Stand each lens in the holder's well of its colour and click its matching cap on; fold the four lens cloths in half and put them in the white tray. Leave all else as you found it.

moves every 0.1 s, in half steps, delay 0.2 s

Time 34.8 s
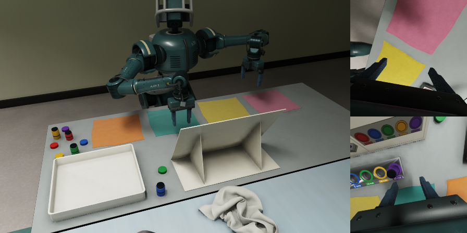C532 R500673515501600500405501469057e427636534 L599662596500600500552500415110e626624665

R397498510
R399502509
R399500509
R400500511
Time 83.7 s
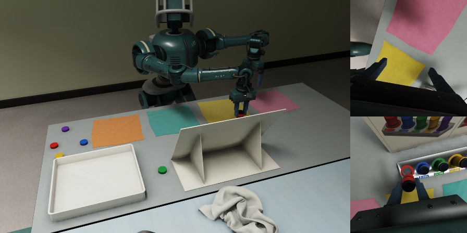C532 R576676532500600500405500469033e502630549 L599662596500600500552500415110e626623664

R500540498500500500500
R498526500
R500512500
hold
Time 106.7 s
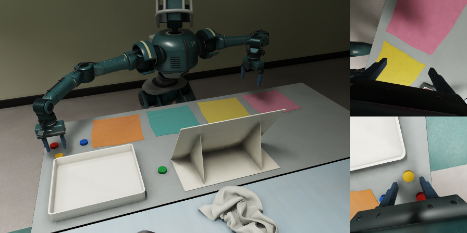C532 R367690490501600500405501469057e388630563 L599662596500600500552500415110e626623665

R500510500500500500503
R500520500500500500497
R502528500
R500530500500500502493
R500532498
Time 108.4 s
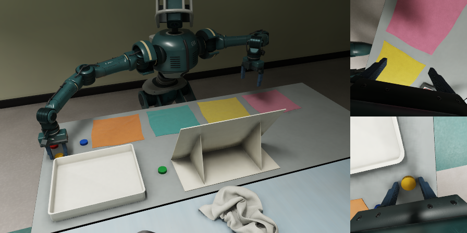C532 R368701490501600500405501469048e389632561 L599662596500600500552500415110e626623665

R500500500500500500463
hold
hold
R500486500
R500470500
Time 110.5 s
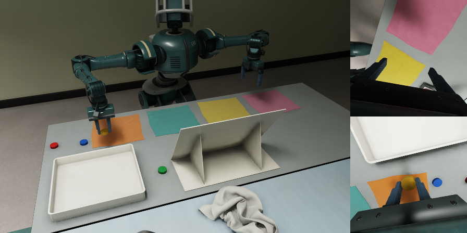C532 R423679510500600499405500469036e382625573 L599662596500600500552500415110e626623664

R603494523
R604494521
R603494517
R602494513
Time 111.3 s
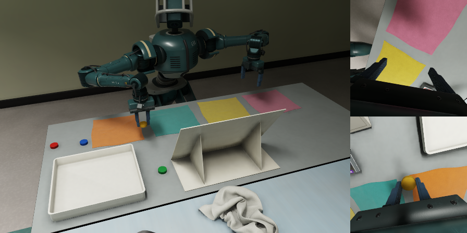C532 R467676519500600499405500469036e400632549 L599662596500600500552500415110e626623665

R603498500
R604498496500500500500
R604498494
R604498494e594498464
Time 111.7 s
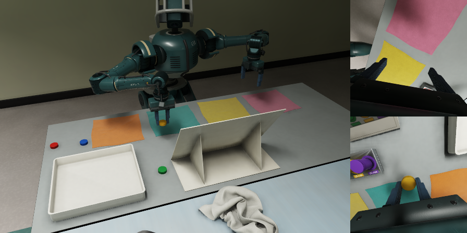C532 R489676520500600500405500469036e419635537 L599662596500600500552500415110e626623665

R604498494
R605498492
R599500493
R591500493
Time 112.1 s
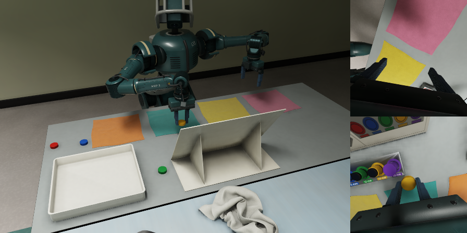C532 R511675519500600500405500469036e440635531 L599662596500600500552500415110e626624664

R575500495
R557504496
R536514497
R520526499
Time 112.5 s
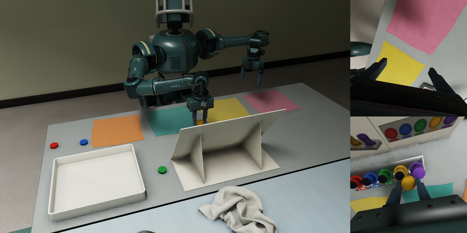C532 R529675518500600500405500469036e456635530 L599662596500600500552500415110e626624664

R506528499
R500524500
hold
R500506500
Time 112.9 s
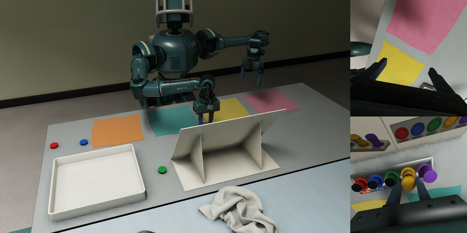C532 R533680518500600500405500469036e458637530 L599662596500600500552500415110e626624664

hold
R500500500
hold
R500504500
R502510500
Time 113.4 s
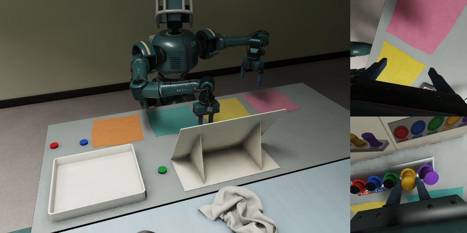C532 R533681518500600500405500469036e458638531 L599662596500600500552500415110e626624664

R502514500
R500512502500500502500
hold
R500502500
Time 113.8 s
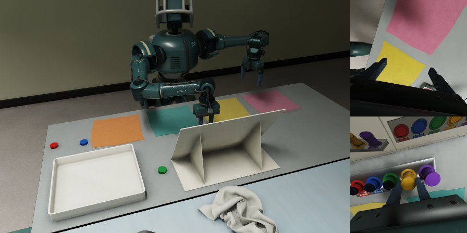C532 R533683518500600500405500469036e459639531 L599662596500600500552500415110e626624664

hold
hold
R500506500
R500510500
R500512500
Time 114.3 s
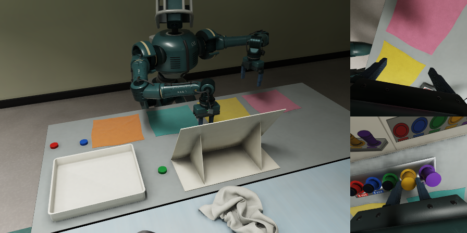C532 R533684518499600500405500469036e459639531 L599662596500600500552500415110e626624664

R500516500
hold
hold
hold
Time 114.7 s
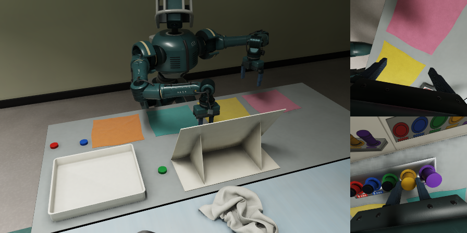C532 R533684518500600500405500469036e459640531 L599662596500600500552500415110e626624664

R500508500
R500502500
R500496500
R500492500
R500490500
hold
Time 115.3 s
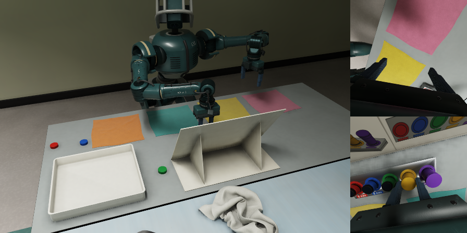C532 R533684518499600500405499469036e459639531 L599662596500600500552500415110e626624664

hold
hold
R500502500
R500506500
R500508500
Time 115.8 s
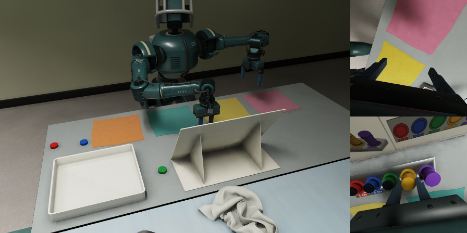C532 R533683518499600500405500469036e459639531 L599662596500600500552500415110e626624664

R500508500
hold
hold
R500502500500500500515
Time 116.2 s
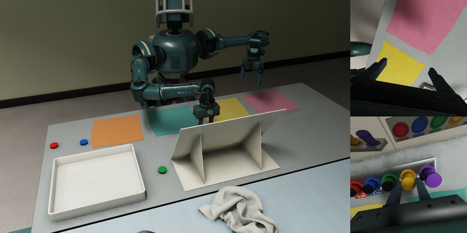C532 R533684518500600500405500469036e459640531 L599662596500600500552500415110e626624664

R500500500500500500510
hold
hold
hold
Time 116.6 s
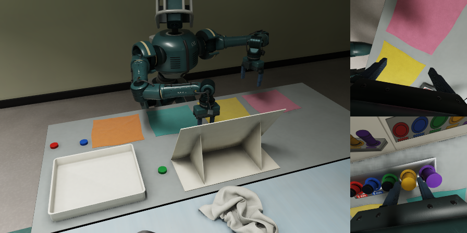C532 R533684518500600500405500469046e459640531 L599662596500600500552500415110e626624664

R500486500
R498470500e498480499
R491456496500496498500
R477452489498490499506
R452468481497480497500
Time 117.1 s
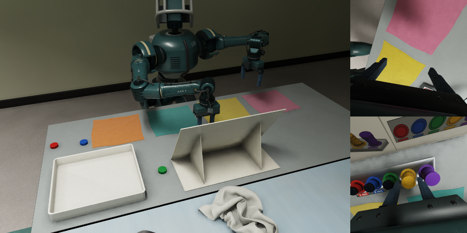C532 R533680518500600500405500469046e458636530 L599662596500600500552500415110e626623665

R429488473495472495500
R415498468494468493500
R415500468492466494500
R415500468493466496500
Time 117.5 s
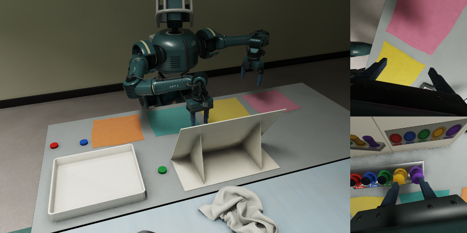C532 R521675513503600497411501454052e444635530 L599662596500600500552500415110e626623665

R415500468493466496500
R415500468494466493505e416494526
R417500467494466493504e423490528
R421500464493466496500
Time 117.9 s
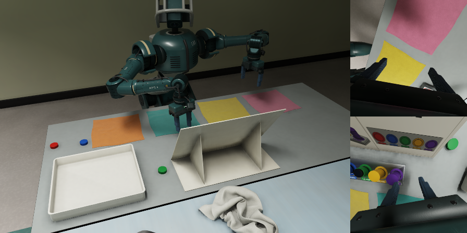C532 R503675506509599493425502433052e426635535 L599662596500600500552500415110e626623665

R428506461493466496500
R439512454492466494500
R449516447494468493500
R462526431494468493500
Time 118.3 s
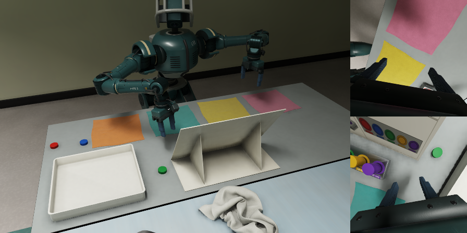C532 R487675497515598491444501417056e413635540 L599662596500600500552500415110e626623665

R473534418496468491504
R489540416496472491500
R503538421496478493500
R510534433497482495497
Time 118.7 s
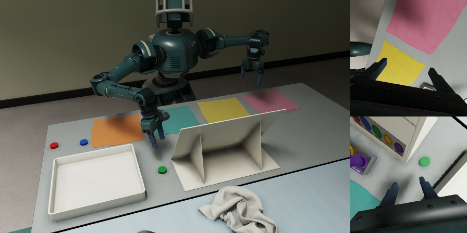C532 R480681482524597492465501406060e415637539 L599662596500600500552500415110e626623665

R510526450497486497500
R508516465497490497500
R504510476498494499500
R503506489
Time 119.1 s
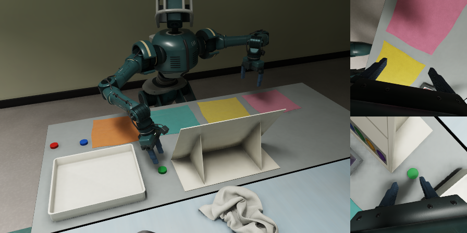C532 R482688469529596494477501403057e425640535 L599662596500600500552500415110e626623665

hold
hold
hold
R502510500500500500503
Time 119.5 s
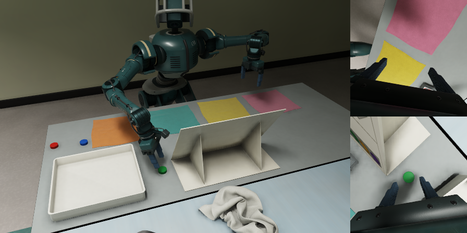C532 R483689467529595494479500402057e426640535 L599662596500600500552500415110e626623665

R506520499500498498497
R508526498
R510530498
R510532498
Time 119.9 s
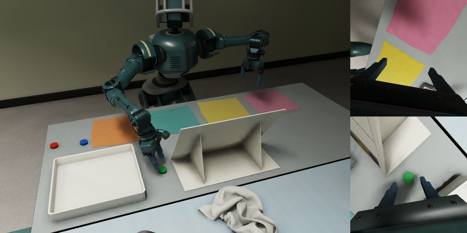C532 R484691467530595494480500402054e427642535 L599662596500600500552500415110e626623665

R510532498
R508526498
R504518499500500500503
hold
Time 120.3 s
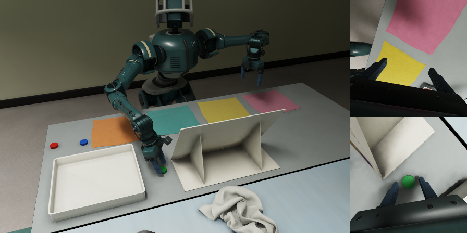C532 R486698467530595494480500402054e430644535 L599662596500600500552500415110e626623665

R502502500498500500495
hold
hold
hold
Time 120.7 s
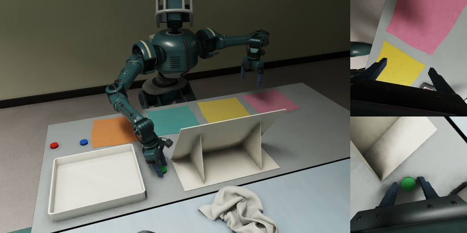C532 R486700467530595493480500402052e430645535 L599662596500600500552500415110e626623665

hold
R500500500502500500460
R500500500502500500460
R500500500500500500460
R500500500498500500464
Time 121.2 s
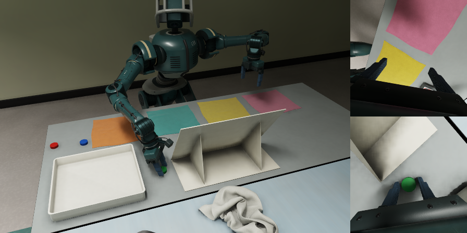C532 R486700467530595494480500402039e430645534 L599662596500600500552500415110e626623665

hold
hold
hold
hold
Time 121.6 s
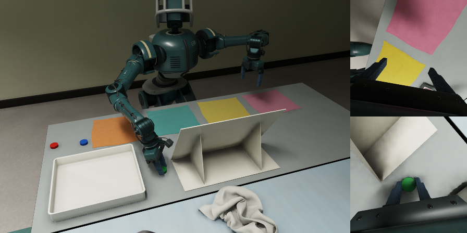C532 R486700467530595493480499402036e430645535 L599662596500600500552500415110e626623665

R497486503e492488500
R495472505e486482502
R492452508
R491442515502500500500
R488434534
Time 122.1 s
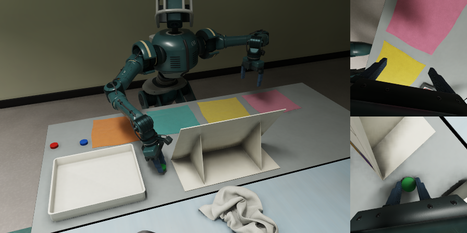C532 R485694468530595493480499402036e427642535 L599662596500600500552500415110e626623665

R488438559
R487448578
R492460591
R500470597
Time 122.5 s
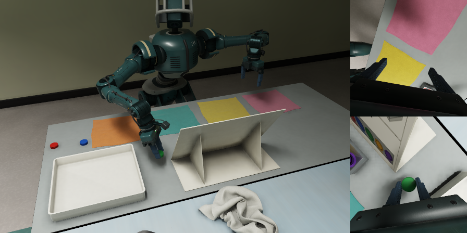C532 R482681478530595493479499402036e416638539 L599662596500600500552500415110e626623665

R512474594502500500500
R532478585502508500500
R555482577502514500500e498492500
R575488561502520500500e528498480
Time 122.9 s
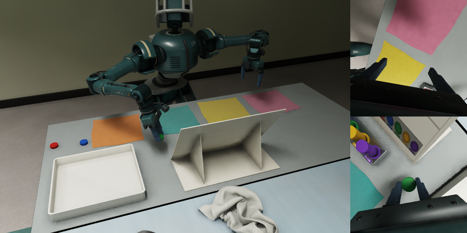C532 R484676498530595492477499403036e406636545 L599662596500600500552500415110e626623665

R586492546502524500500e546504470
R594498536500526500500e563506463
R596500527500526500500e576502460
R598502527500524500500e583508462
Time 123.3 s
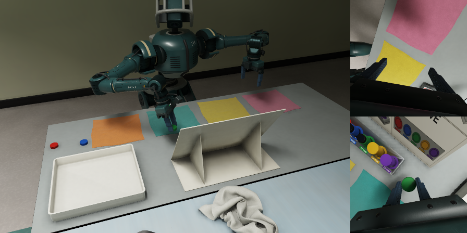C532 R501674508528595488461500408036e415636539 L599662596500600500552500415110e626623665

R595500523500524500500e589510467
R595498523500524498500e592502472
R593502524500524500500e594500478
R593500524498524500500e597498484
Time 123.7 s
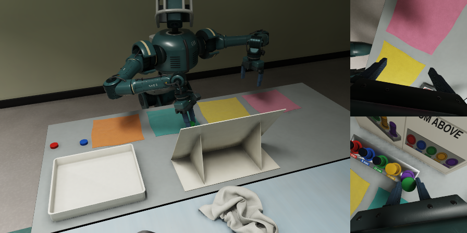C532 R521674514525595484445500416036e433637532 L599662596500600500552500415110e626623665

R589500525498522500500e595500490
R578500521500520498500e580500496
R567502518500518498500e572494500
R549508512500512500500e554500503
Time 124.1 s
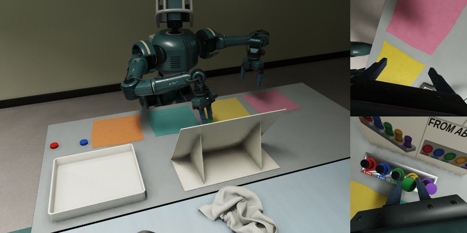C532 R540674520522595479432500427036e453637530 L599662596500600500552500415110e626623665

R535516510500508500500
R517524504
R507530502
R500528500
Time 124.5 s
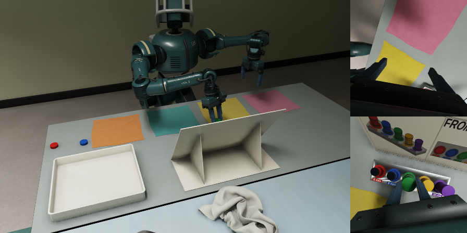C532 R548677522520595478427499431036e462638531 L599662596500600500552500415110e626623665

R498522500
R498512500
hold
R500500500
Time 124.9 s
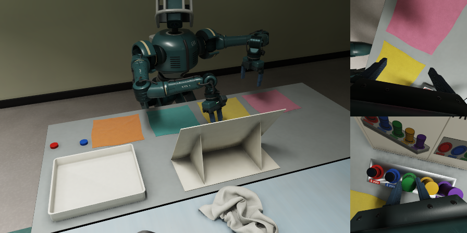C532 R548681522520595478427500431036e461640531 L599662596500600500552500415110e626623665

hold
R500502500
R500506500
R502510500
R502512500
R502512500
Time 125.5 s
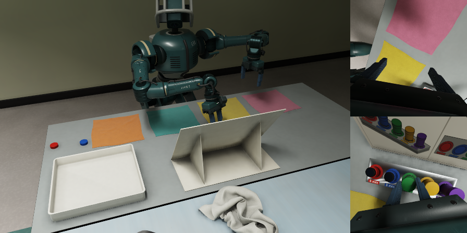C532 R548683522520595478427500431036e461641531 L599662596500600500552500415110e626623665

R500508500500502500500
hold
hold
hold
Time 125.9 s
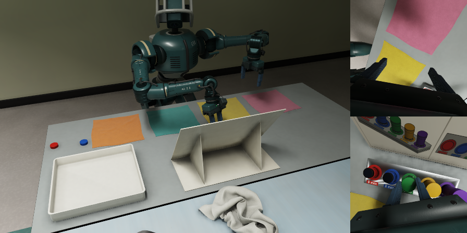C532 R548684522520595478427500432036e461641531 L599662596500600500552500415110e626623665

R500506500
R500510500
R500514500
R500516500
hold
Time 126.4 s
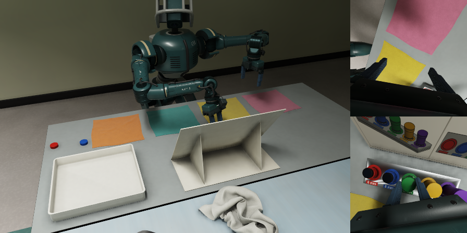C532 R548685522521595477427500432036e461642531 L599662596500600500552500415110e626623665

hold
R500508500
R500502500
R500496500
R500492500
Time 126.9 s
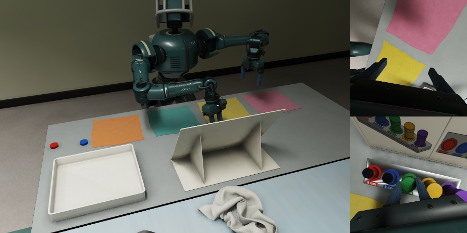C532 R548685522521595478427500432036e461642531 L599662596500600500552500415110e626623665

R500492500
hold
hold
hold
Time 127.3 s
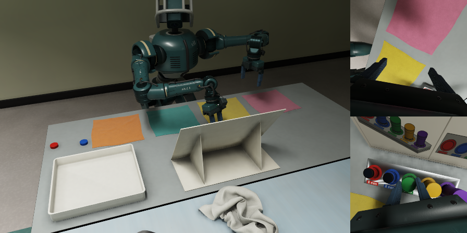C532 R548684522520595478427500432036e461642531 L599662596500600500552500415110e626623665

hold
R500502500
R500504500
R500506500
R500506500
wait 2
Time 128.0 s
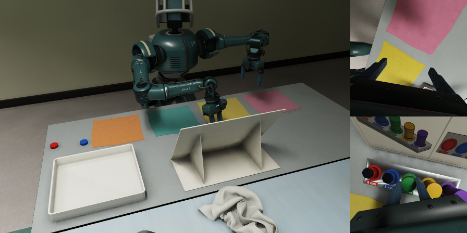C532 R548685522520595478427500432036e461642531 L599662596500600500552500415110e626623665

R500502500500500500514
R500500500500500500510
hold
hold
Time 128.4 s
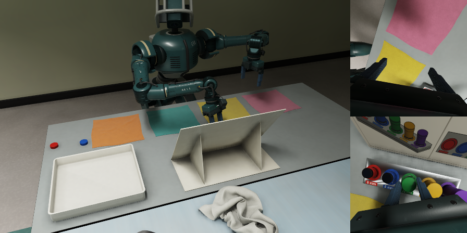C532 R548685522520595478427500432047e461642532 L599662596500600500552500415110e626623665

hold
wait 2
R500486500
R498470500
R492452500
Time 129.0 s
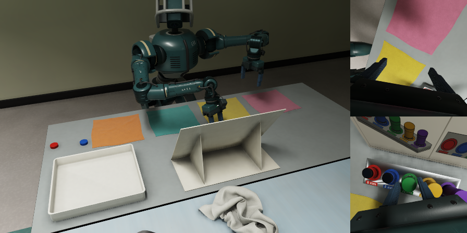C532 R548684522520595478427500432046e461642531 L599662596500600500552500415110e626623665

R477446500500502502505e482466494
R445460502503506503500e451478494
R412484504505508503500e425492496
R393500502507510504500
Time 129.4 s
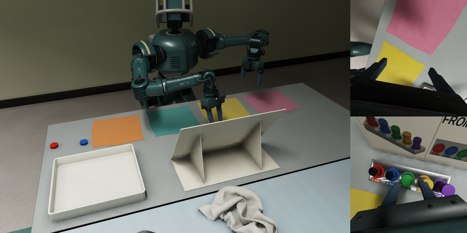C532 R542674522519596478426499433051e457636530 L600662596500600500552500415110e626623665

R393502502507510504500
R393502502507510504500
R393502502507510504504
R394502504507510504500
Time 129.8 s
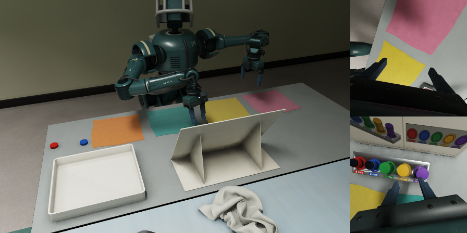C532 R520674522515597481421500439051e437637532 L599662596500600500552500415110e626623665

R394502504508510506500
R393502502508510506500
R393502502507510504500
R395504502505510505500
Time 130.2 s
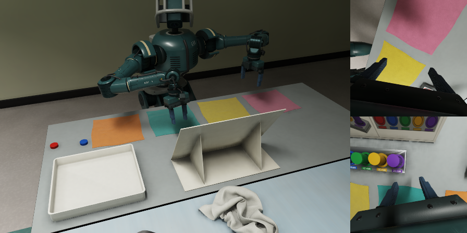C532 R497675522511598485417501445055e417636538 L599662596500600500552500415110e626623665

R395504502505510505505
R393506500507510504500
R395508500507510504500
R397508500505508505497
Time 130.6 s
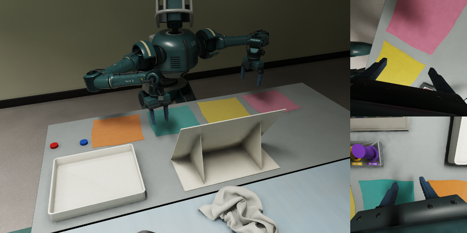C532 R475676522507599488413501451060e399633550 L599662596500600500552500415110e626623665

R399510499505508503500
R394512498505508503500
R394512496505506503500
R396514496502506501500e462480571
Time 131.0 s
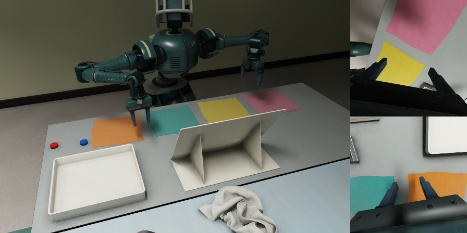C532 R453678521504600492410500456057e386628566 L599662596500600500552500415110e626623665

R395516494502506501500
R397516493502506501500
R395518494505508503500
R396520496505508503500
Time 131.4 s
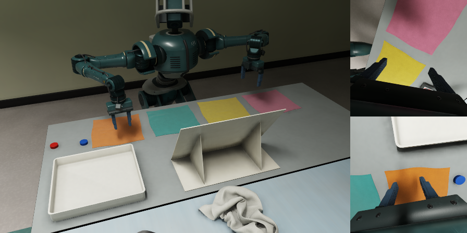C532 R431682520503600494408501460057e379623580 L599662596500600500552500415110e626623665

R398520495502506501500
R400518495502506501500e493496529
R399518493503506503500
R410516494502506501500
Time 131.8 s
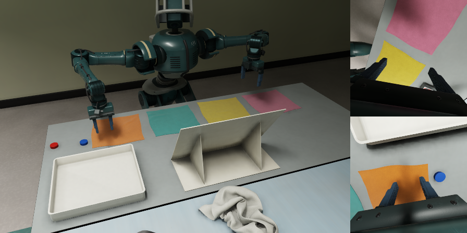C532 R409686518502600497406501465057e377621588 L599662596500600500552500415110e626623665

R420516496502506501500
R435512498502504501500
R450510496
R468506498500502502500
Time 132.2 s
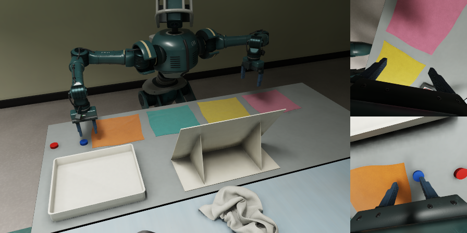C532 R392689517502600499405501468057e376620590 L599662596500600500552500415110e626623665

R483502498
hold
hold
R500500500
